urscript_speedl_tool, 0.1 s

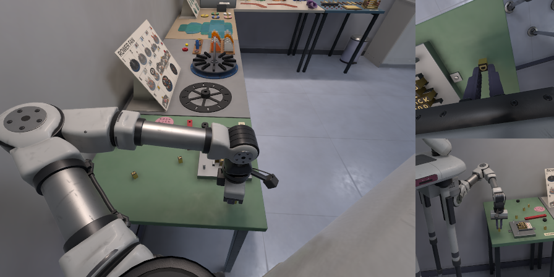R 69 519 265, 0 100 -1, -15 -1 -99, 13. Base. Camera 574, 0 72 69, 100 0 0

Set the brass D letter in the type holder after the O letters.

speedl(in_tool([-0.034, -0.087, -0.084, 0.01, 0.02, -1.21]), a=5)
rq_move(232)
set_base([0.000, 0.000, 0.00])
